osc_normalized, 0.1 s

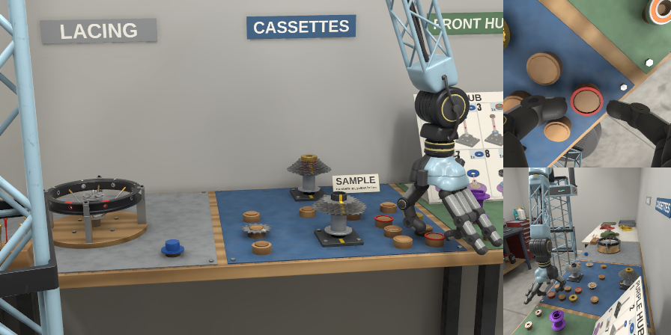R 742 164 22, 0 0 -100, 39 -92 0, 47, tips 0 -36 158, 30 122 159, 0 34 160, -30 122 160. Base. Camera -48 -920 489, 32 92 -24, 94 -33 -2

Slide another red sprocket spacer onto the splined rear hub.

[0.000, 0.000, 0.000, 0.000, 0.000, 0.000, 0.38, 0.000, 0.000, 0.000, 0.000, 0.000, 0.000, 0.000, 0.000, 0.000, 0.000, 0.000, 0.000, 0.000, 0.000, 0.000]
